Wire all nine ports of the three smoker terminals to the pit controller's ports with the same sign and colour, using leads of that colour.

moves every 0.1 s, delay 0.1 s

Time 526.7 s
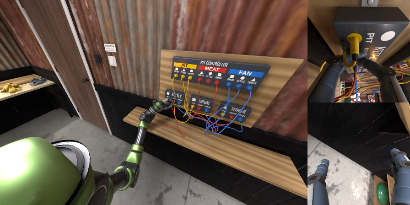C534 R590691277561547564567426491126t500425646i512574647m488574647e520644167 L530605410589491544496401487000t500503641i512504640m488485648e462650307 E527534

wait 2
L498500497t500478485i500510494m500531483
L498500496t500491495i500499500m500520491
Lt500507502i500485505m500505496
L496500494t500513504i500481506m500500498
L488500489t500513504i500479507
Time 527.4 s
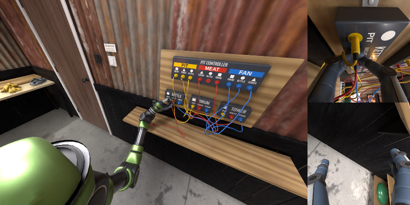C534 R590691276561547564566426491126t500425646i512574647m488574647e520644167 L530605409589491544496401487001t500509643i512496643m488485647e462650306 E527534

L479500483i500482505
L470501475501500500500t500503501i500485503
L465501468502498501500
L464501456505495505500i500498500
L467499446508491509500i500505499
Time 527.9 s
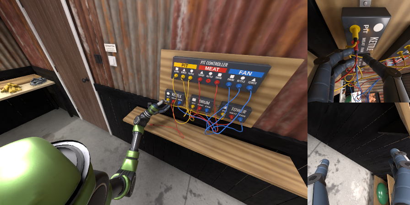C534 R590691276561547564566426491126t500425646i512574647m488574647e521644167 L519606401589491545497401485019t500517646i512477648m488484647e458654299 E527534

L471497439510489513500i500507499
L473497436511487514500i500506499
L473497437511487515500
L471498441511487515500
L469498453509487516500
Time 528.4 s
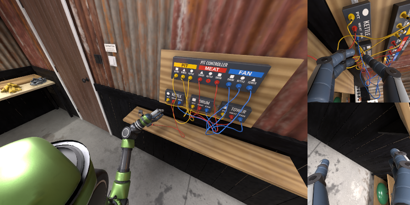C534 R590691277561547564566426491126t500425646i512574647m488574647e521645168 L507605376580500560520406473016t500517646i512484647m488484646e453661273 E527534

L466500468506487517500
L464502487501487519500
L462504503498488519500
L462505516495488519500
L462506522494488519500
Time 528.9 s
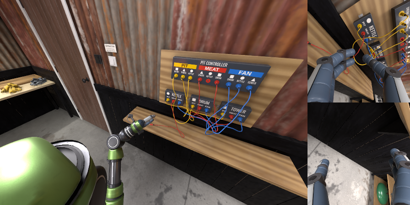C534 R590691277561547564566426491126t500425646i512574647m488574647e521645168 L491606367565516574549417475016t500517646i512484647m488485646e453661259 E527534

L461505524494487519500
L461505525494487519500
L461505525494487519500
L462505525493487520500
L462506524493487520500
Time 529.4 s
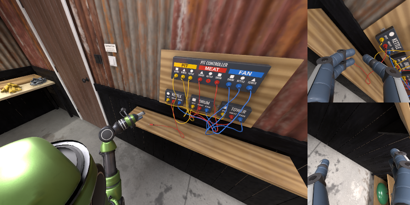C534 R590691277561547564566426491126t500425646i512574647m488574647e521644168 L472610379540541582576435495016t500517646i512484647m488485646e450660276 E527534

L462505524493487520500
L463506525494487519500
L465506526494487519500
L471509527494487519500
L479512529494487519500
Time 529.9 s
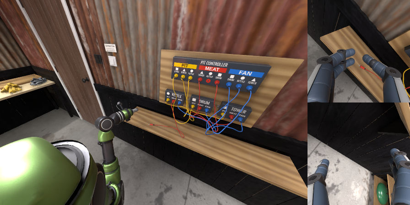C534 R590691277561547564566426491126t500425646i512574647m488574647e521644168 L456613391510556582590460516016t500517646i512484647m488485646e446657290 E527534

L491517533494487520500
L503522537494487520500
L516527541494487519500
L525531544494487519500
L530533545494487519500
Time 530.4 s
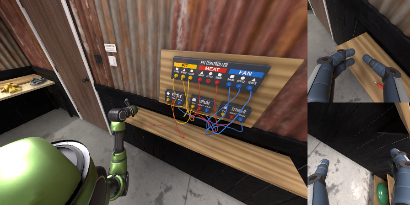C534 R590691277561547564566426491126t500425646i512574647m488574647e521644168 L456624407478562575592489536016t500517646i512484647m488485646e452654300 E527534

L532534546494487519500
L533535546494487519500
L533534546495488519500
L532533544495489518500
L529530540496490517500
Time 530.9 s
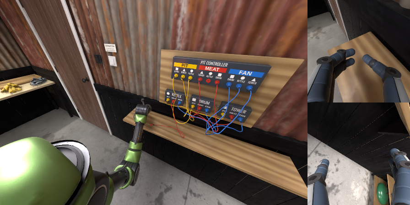C534 R590691277561547564566426491126t500425646i512574647m488574647e521644167 L469639427447558562583518553016t500517646i512484647m488485646e465647311 E527534

L524525533496491514500
L519519525497494510500
L511511514499496506500
L505505506
hold
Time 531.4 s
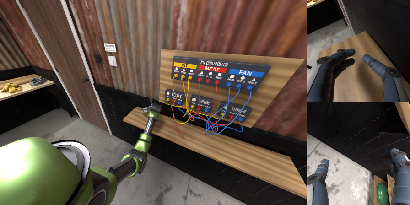C534 R590691276561547564567426491126t500425646i512574647m488574647e520644167 L475646437433551554573532560016t500517646i512484647m488485646e472640319 E527534

hold
hold
L505497495
L509494490
L512492486
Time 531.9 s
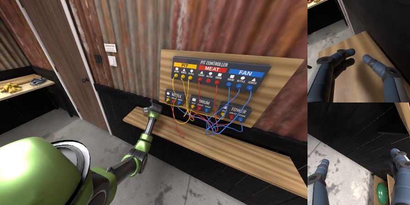C534 R590691276561547564566426491126t500425646i512574647m488574647e520644167 L477646436434551555574532560016t500517646i512484647m488485646e473640318 E527534

L511492487
L507495491
L504497495
hold
L500499499
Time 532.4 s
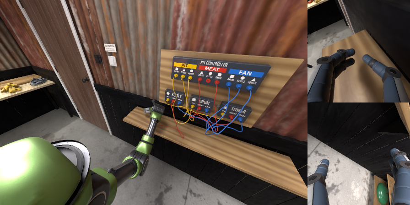C534 R590691276561547564566426491126t500425646i512574647m488574647e520644167 L480644433434551555574532560016t500517646i512484647m488485646e474641317 E527534

hold
L499499497
L494499487500499499500
L488499474500498498500
L480499458500497497500
L474499446500496497500
L470499439500495497500
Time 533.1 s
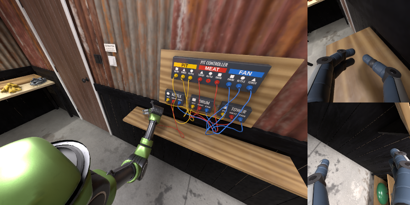C534 R590691276561547564567426491126t500425646i512574647m488574647e520644167 L476644423434553553573530561016t500517646i512484647m488485646e470647308 E527534

L469499436500494497500
L471500435500494497500
L475500435500493497500
L486502434502492498500
L501504435504491499500
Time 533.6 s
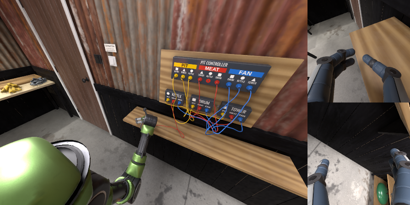C534 R590691277561547564566426491126t500425646i512574647m488574647e521644168 L464644396433556548570526567016t500517646i512484647m488485646e463657289 E527534

L524507443505490502500
L543508457506488504500
L557509481504486505500
L561508505502485504500
L557505529498484503500
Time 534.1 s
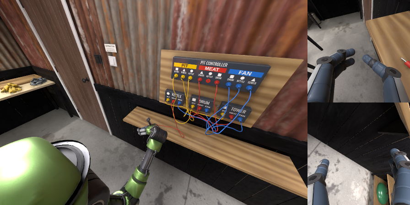C534 R590691277561547564566426491126t500425646i512574647m488574647e521645168 L477647378423550540557523579016t500517646i512484647m488485646e468658284 E527534

L549502545496484501500
L541500552494485500500
L534499552494487499500
L527499543495490499500
L519499533496492499500
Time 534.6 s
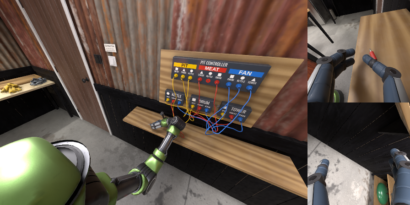C534 R590691277561547564567426491126t500425646i512574647m488574647e520644167 L495648394416550520539529587016t500517646i512484647m488485646e485645304 E527534

L511500519
hold
hold
hold
L499499499500500499500
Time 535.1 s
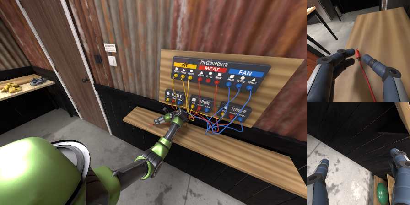C534 R590691276561547564567426491126t500425646i512574647m488574647e520644167 L501648403415551512532532589016t500517646i512484647m488485646e491636314 E527534

hold
hold
hold
hold
L494503500500498500500
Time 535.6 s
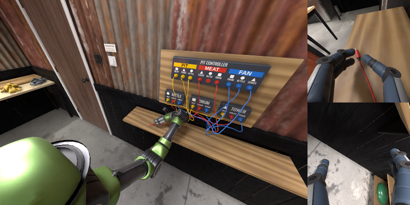C534 R590691276561547564567426491126t500425646i512574647m488574647e520644167 L501648403415552512532532589016t500517646i512484647m488485646e491636314 E527534

L488507500500495500500
L482511500500492500500
L479512500500491501500
L482514500500493500500
L488514499500496500500
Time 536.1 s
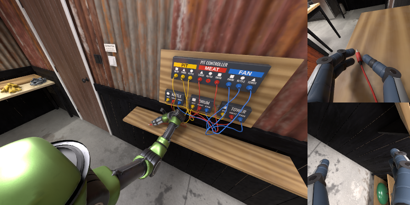C534 R590691276561547564567426491126t500425646i512574647m488574647e520644167 L494653403414551504524532592016t500517646i512484647m488485646e489636315 E527534

L494511499
L497506499
hold
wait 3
L500500499t500495500i500504500m500504500
L500500498i500505500m500505500
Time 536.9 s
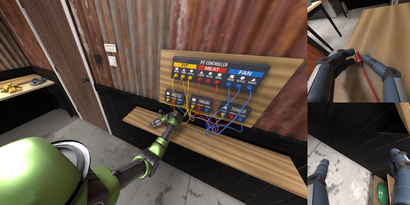C534 R590691276561547564567426491126t500425646i512574647m488574647e520644167 L493656403414551503522532592015t500516646i512484647m488485646e488637315 E527534

Lt500495500i500505500
L499499497t500495500i500505500m500505500
L498500495501502500500t500499500i500505500m500501500
L495500493501505501500i500505500
L493500490502510501500t500501499i500505499
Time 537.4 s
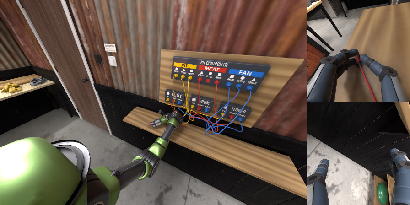C534 R590691276561547564567426491126t500425646i512574647m488574647e520644167 L493656402414551503523532592005t500511646i512491647m488488647e488637314 E527534

L490500487502513501500t500494498i500502499m500504499
L488500484502516501500t500491497i500503498m500506498
L487501482502517501500m500506498
L487501482502517501500
L488501483502516501500t500495498
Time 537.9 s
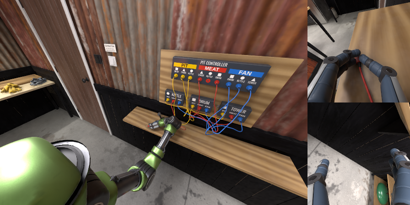C534 R590691277561547564567426491126t500425646i512574647m488574647e520644168 L489656397416550523542530586000t500509645i512496645m488488647e479649300 E527534

L489501485502515501500
L490501487502513501500
L492501490502510501500
L493501492501508501500
L496500494t500496499m500508497
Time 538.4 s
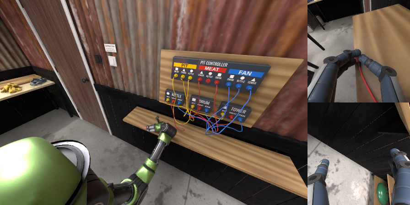C534 R590691277561547564567426491126t500425646i512574647m488574647e521645168 L485656392422548541557528577000t500509645i512496645m488488647e471655290 E527534

Lt500496498
hold
L499500499
hold
L499500499501500500500t500497499m500506498
L499500499503500498500t500499500m500502500
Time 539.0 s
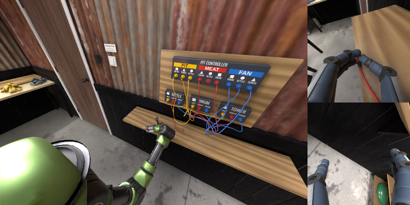C534 R590691277561547564567426491126t500425646i512574647m488574647e520645168 L484656391423547543560528575000t500509645i512496645m488488647e470656288 E527534

L499501498506500497500t500501500i500499500m500499500
L498501498509500495500t500502500i500497500m500498500
L498502498510501495500t500503500i500496500m500497500
L498502498510501495500t500503500i500496500m500497500
L499501498508500496500
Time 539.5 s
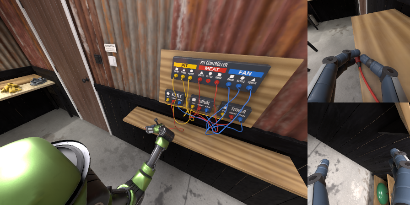C534 R590691277561547564567426491126t500425646i512574647m488574647e521644168 L484657391426547548561517577005t500512645i512493645m488486647e467658284 E527534

L500499499506500497500m500499500
L500499499t500501500m500501500
hold
hold
hold
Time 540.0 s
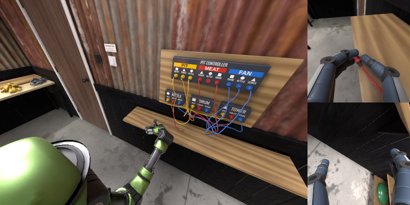C534 R590691277561547564567426491126t500425646i512574647m488574647e521644168 L484657391427546551562510578008t500514645i512491645m488485647e466658282 E527534

hold
L500499500499497500500t500502500i500495501m500499499
L500499500499494500500i500494501
L500499501499492500500t500502500
L500499501499492501500i500497501
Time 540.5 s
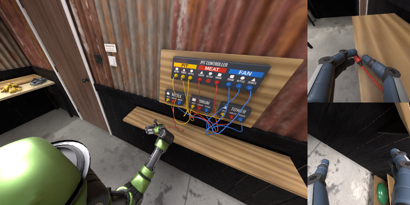C534 R590691277561547564567426491126t500425646i512574647m488574647e521644168 L484657391425546548558511580012t500515645i512487646m488484647e467658284 E527534

L499499501499491501500i500498501
L499499500499491501500
L499499500500491500500t500501500
L500499500500492500500
L500499500500495500500
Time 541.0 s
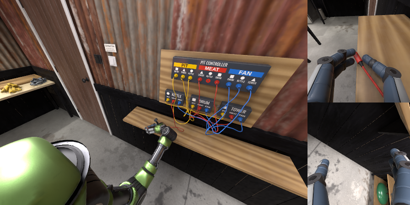C534 R590691277561547564567426491126t500425646i512574647m488574647e520644168 L484657391419546536546512588015t500517645i512485647m488484646e472655289 E527534

hold
hold
hold
Lt500496500i500505500m500505500
hold
Lt500496500i500505500
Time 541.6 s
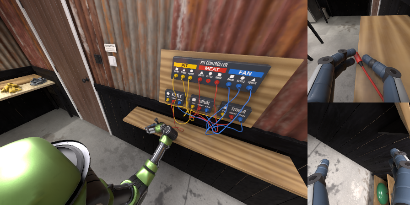C534 R590691277561547564567426491126t500425646i512574647m488574647e520644168 L484657391418546535545513589010t500514645i512488647m488487647e472655290 E527534

Lt500496500i500505500m500505500
Lt500501500i500505500m500500499
Li500505500
Lt500494498i500504498m500506498
Lt500481492i500511494m500515495
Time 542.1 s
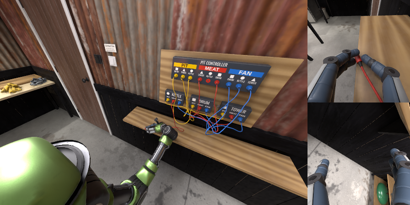C534 R590691277561547564567426491126t500425646i512574647m488574647e520644168 L484657391418546535545513589005t500513645i512494646m488488646e472655290 E527534

Lt500472485i500518489m500523490
Lt500474484i500517489m500527486
Lt500478487i500515492m500530484
Lt500480488i500513493
Lm500531483
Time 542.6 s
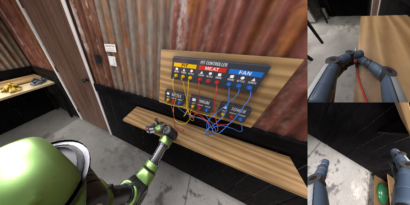C534 R590691277561547564567426491126t500425646i512574647m488574647e520644168 L484657391418546535545513589000t500506642i512502642m488487648e472655290 E527534

Lt500480489
hold
hold
L499486497
L501473493501502500500
L508465479503507499500
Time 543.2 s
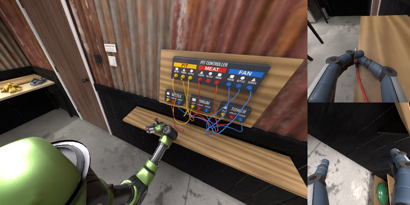C534 R590691277561547564567426491126t500425646i512574647m488574647e520644168 L484656391418546535545513589000t500506642i512502642m488487648e472655290 E527534

L515467463505513498500
L522473450507518498500t500481489m500532482
L525478444508520497500
L529478446509520496500
L532475450509520493500
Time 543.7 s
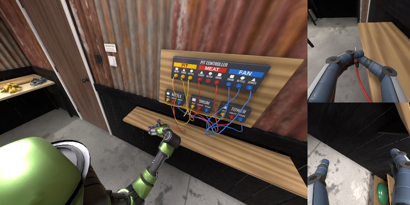C534 R590691277561547564567426491126t500425646i512574647m488574647e520644168 L492642374430545556563504577000t500506642i512502642m488487648e465659275 E527534

L536466459508519490500
L538458467507518487500
L540451477505516484500
L540447485504514482500t500481490m500532481
L540444491504513481500
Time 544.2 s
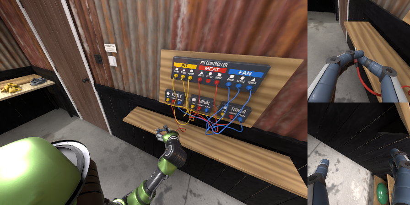C534 R590691277561547564566426491126t500425646i512574647m488574647e521645168 L509626360456547576581483557000t500506642i512502642m488487648e467660273 E527534

L540443493503512481500
L540442494503512481500
L539442494503512480500
L539443494504512480500
L539443493504512480500t500481490m500533480
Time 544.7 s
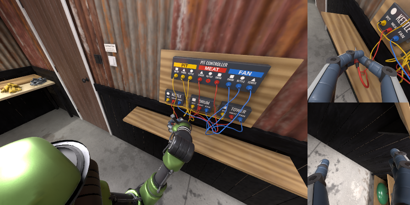C534 R590691277561547564567426491126t500425646i512574647m488574647e520644168 L527602357485552584581458541000t500506643i512502642m488487647e485653282 E527534

L539443494504513480500
L539443494504513480500
L539444494504513480500
L538445495503513481500
L534451499503513481500
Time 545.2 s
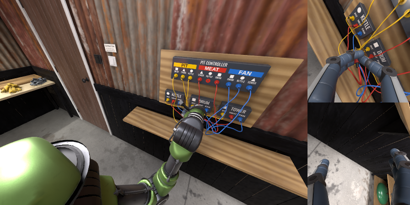C534 R590691277561547564567426491126t500425646i512574647m488574647e520644168 L543580355513548587572435525000t500506643i512502642m488487647e498645288 E527534

L530458504503514482500t500482491
L525468510504514483500
L519475515504515484500
L515483520503515485500
L511488523503516486500
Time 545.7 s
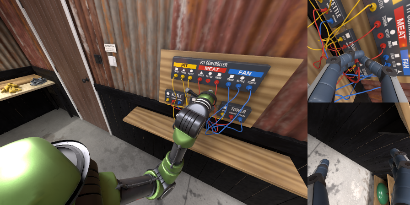C534 R590691277561547564567426491126t500425646i512574647m488574647e520644168 L558562358544536582555417508000t500507643i512503642m488488647e502639298 E527534

L509492525503516487500i500512493m500533479
L508493525503516487500
L508494526503515487500
L509494525503515487500
L509494526503515487500
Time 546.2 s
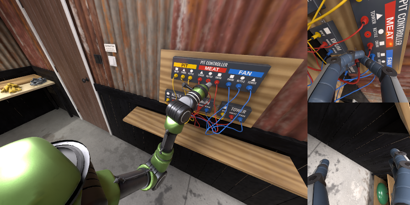C534 R590691277561547564567426491126t500425646i512574647m488574647e520644168 L563558368565524572540408495000t500507643i512503642m488488647e495640304 E527534

L509494526502515487500
L509494526502515487500
L509494524502514487500
L507494521502512489500
L505495516502510491500
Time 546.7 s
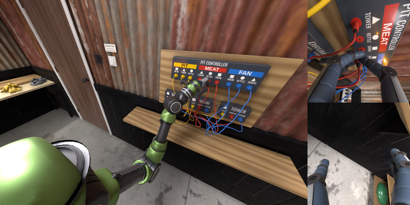C534 R590691277561547564567426491126t500425646i512574647m488574647e520644167 L568556380584506555518403484000t500507644i512503642m488488647e488639312 E527534

L503497509501506494500t500475484m500526487
hold
L500498500
hold
hold
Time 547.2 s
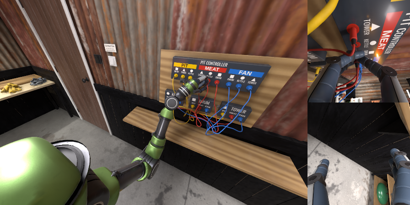C534 R590691277561547564567426491126t500425646i512574647m488574647e520644168 L569555383587500549510402482000t500506642i512503642m488487648e487638314 E527534

hold
hold
hold
hold
hold
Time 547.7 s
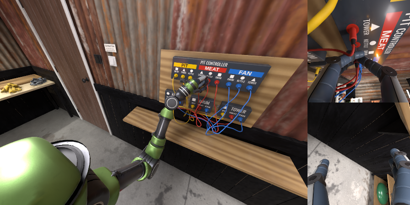C534 R590691277561547564567426491126t500425646i512574647m488574647e520644168 L569555383587500549510402482000t500505642i512503642m488487648e487638314 E527534

L501500500
L502500502
L502500503
L502499503
L502499503
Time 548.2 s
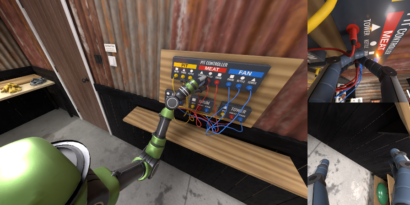C534 R590691277561547564567426491126t500425646i512574647m488574647e520644168 L570555384587500549510402482000t500505642i512503642m488487648e488638314 E527534

L502499503
L502499504
L501499504
hold
hold
